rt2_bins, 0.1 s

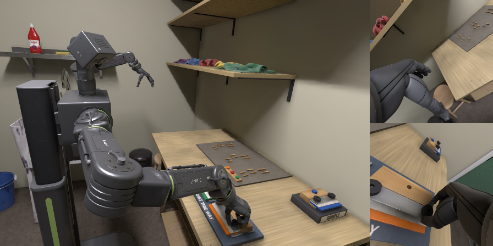R 477 -472 57, 0 -1 -100, 94 -34 0, 16, tips 13 19 105, 13 57 106, 6 37 61, -8 34 54, -18 33 49. L 378 448 372, 0 0 -100, -100 0 0, 81, tips 13 10 103, 18 -89 104, 3 -90 105, -11 -90 102, -24 -88 86. Base. Camera 95 -868 559, 39 87 -31, 92 -39 6

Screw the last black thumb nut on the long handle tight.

0 128 128 128 128 128 128 198 124 129 129 132 127 128 128 128 128 128 128 128 128 128 128 128 128 128 128 128 128 0 128 128 128 128 128 128 128 128 128 128 128 128 128 128 128 128 128 128
